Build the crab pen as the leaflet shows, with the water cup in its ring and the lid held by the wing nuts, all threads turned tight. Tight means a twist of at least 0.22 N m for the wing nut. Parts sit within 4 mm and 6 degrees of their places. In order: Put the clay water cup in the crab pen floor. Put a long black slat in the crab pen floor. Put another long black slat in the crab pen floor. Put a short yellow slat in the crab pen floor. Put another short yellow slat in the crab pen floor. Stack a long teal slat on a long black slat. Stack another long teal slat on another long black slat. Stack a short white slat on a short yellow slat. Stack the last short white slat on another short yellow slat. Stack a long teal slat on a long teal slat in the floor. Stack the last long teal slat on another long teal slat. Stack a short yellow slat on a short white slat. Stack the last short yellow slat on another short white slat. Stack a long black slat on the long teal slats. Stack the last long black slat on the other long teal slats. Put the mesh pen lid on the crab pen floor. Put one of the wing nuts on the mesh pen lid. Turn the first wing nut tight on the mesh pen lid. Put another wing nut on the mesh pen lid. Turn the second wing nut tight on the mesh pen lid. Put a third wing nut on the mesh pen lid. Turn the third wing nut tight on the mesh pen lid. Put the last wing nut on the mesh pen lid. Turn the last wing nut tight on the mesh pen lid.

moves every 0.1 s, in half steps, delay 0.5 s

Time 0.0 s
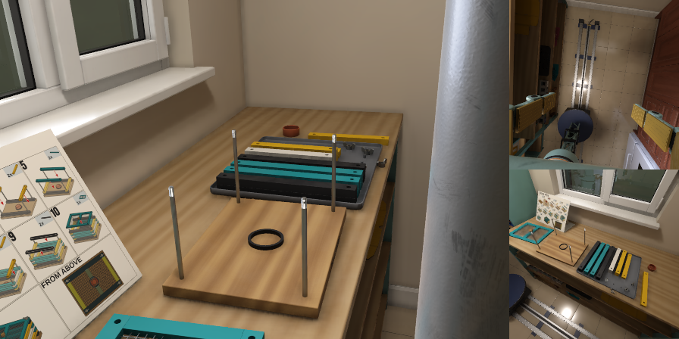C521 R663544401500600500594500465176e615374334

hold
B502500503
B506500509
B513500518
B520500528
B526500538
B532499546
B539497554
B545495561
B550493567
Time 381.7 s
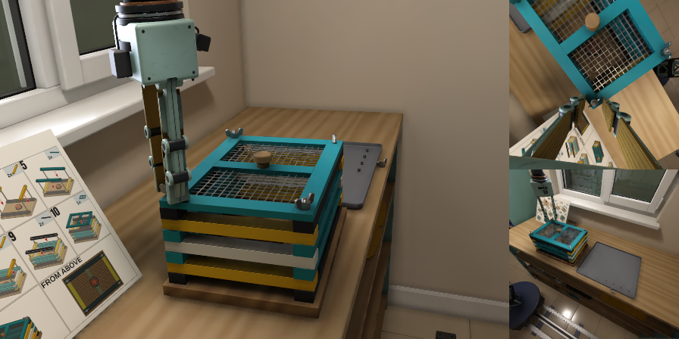C521 R463572424500600500562500421044e507384385

R500500500500418500500
R500500500500420500500
R500500500500420500500
R500500500500420500500
R500500500500420500500
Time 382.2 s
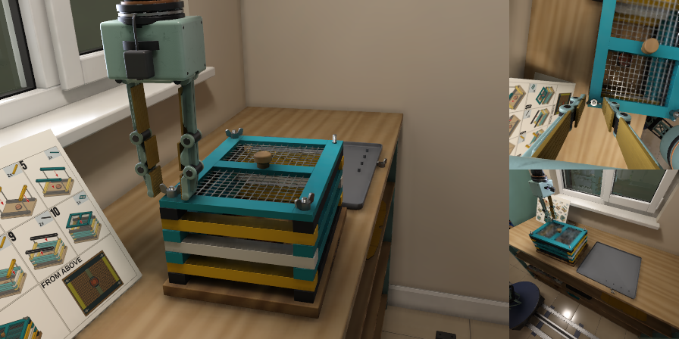C521 R463572424500600500599500487044e507384385

R500500500502420499500
R500500500502418499500
R500498500500418500500
R501500502500420500500
R500500500500420500500
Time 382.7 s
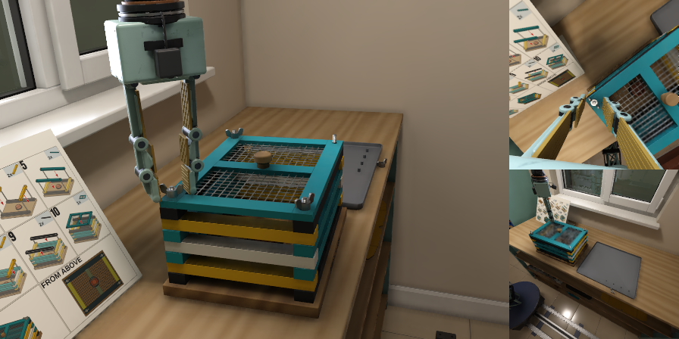C521 R464572424499600500586500552044e508384385

R499500498500420500500
R500500500500420500500
R500500500500418500500
R500500500500416500500
R500500500500416500500
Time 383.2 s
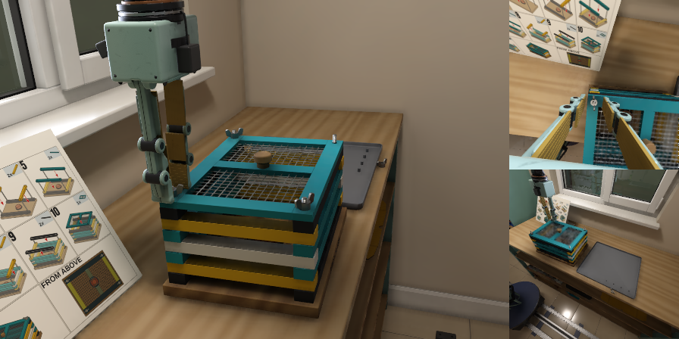C521 R464572424500600500527500596044e508384385

R500500500500416500500
R500500500500416500500
R500500500500416500500
R500500500500416500500
R500500500500416500500
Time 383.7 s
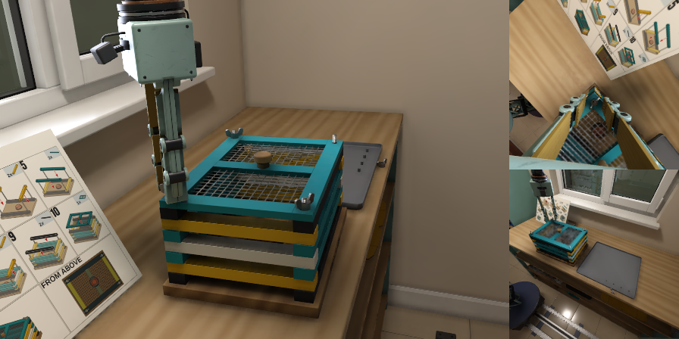C521 R463572424499600500454500589044e508384385

R500500500500416500500
R500500500500416500500
R502500499500416500500
R500500500500420500460
R500500500500436500460
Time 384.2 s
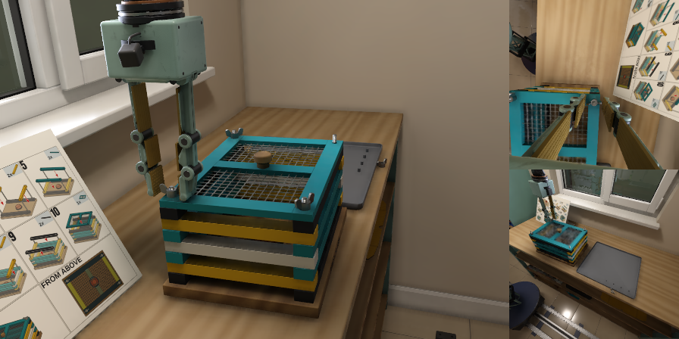C521 R463572424500600499403500523044e507385386

R500500500500458500460
R500500500500478500460
R500500500500494500470
hold
hold
